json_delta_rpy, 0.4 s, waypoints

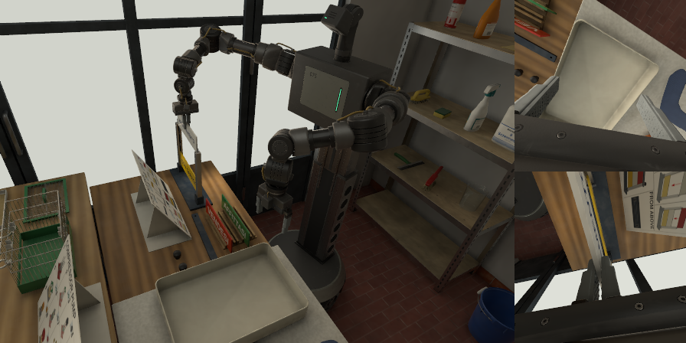R 466 -501 376, 0 0 -100, 96 -27 0, 5. L 597 208 381, 0 0 -100, 0 100 0, 110. Base. Camera 1231 735 1165, -58 -56 -59, -73 68 7

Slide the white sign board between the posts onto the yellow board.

{"right": {"position": {"x": -0.7, "y": -0.3, "z": -106.7}, "rotation": {"roll": 0.0, "pitch": -0.1, "yaw": 0.0}, "grip": 0.00}, "left": {"position": {"x": 0.0, "y": 0.1, "z": -0.1}}, "base": {"forward": 0.1, "left": 0.0, "turn_left": 0.0}}
